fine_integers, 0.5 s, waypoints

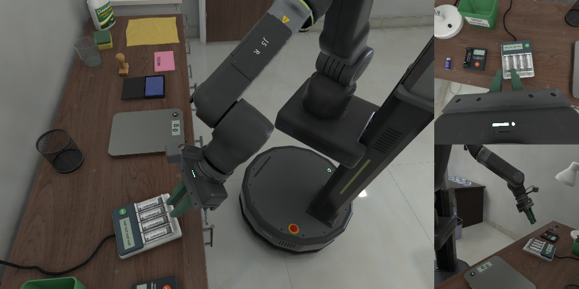R 147 632 935, 31 52 -80, 86 -50 0, 18. Camera -49 762 1436, 36 -49 -80, -79 -61 2
14728,63183,93507,-23542,-13520,-7896,1752

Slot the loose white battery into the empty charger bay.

done
